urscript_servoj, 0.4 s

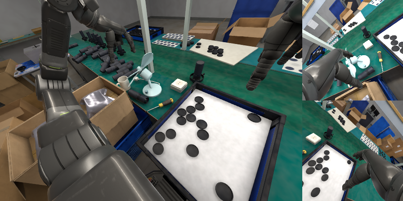R joints 136 13 -80 99 -90 99 -94, 435 39 393, 0 0 -100, 100 0 0, 96, tips 15 -12 123, 21 106 124, 4 106 125, -13 107 122, -28 104 102. L joints 1 87 62 113 93 -106 22, 353 459 368, -1 1 -100, -100 -3 1, 96, tips 15 9 124, 23 -101 126, 6 -104 126, -10 -40 66, -21 -39 60. Torso joints 166. Camera 145 62 543, 41 53 -75, 69 -71 -13
servoj([2.3754, 0.2190, -1.4040, 1.7207, -1.5742, 1.7340, -1.6421]) # right
rq_move(0) # right
set_thumb([0.015, -0.012, 0.123]) # right
set_index([0.021, 0.106, 0.124]) # right
set_middle([0.004, 0.106, 0.125]) # right
set_ring([-0.013, 0.107, 0.122]) # right
set_little([-0.028, 0.104, 0.102]) # right
servoj([0.0202, 1.5217, 1.0791, 1.9654, 1.6200, -1.8499, 0.3799]) # left
rq_move(0) # left
set_thumb([0.015, 0.009, 0.124]) # left
set_index([0.023, -0.101, 0.126]) # left
set_middle([0.006, -0.104, 0.126]) # left
set_ring([-0.010, -0.040, 0.066]) # left
set_little([-0.021, -0.039, 0.060]) # left
set_torso([0.166])

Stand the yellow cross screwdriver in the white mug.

servoj([-0.1294, 1.6199, 0.8924, 2.1478, 1.4286, -1.7413, 0.8259]) # left
rq_move(31) # left
set_thumb([0.015, 0.002, 0.124]) # left
set_index([0.024, -0.096, 0.126]) # left
set_middle([0.006, -0.098, 0.125]) # left
set_little([-0.022, -0.039, 0.059]) # left
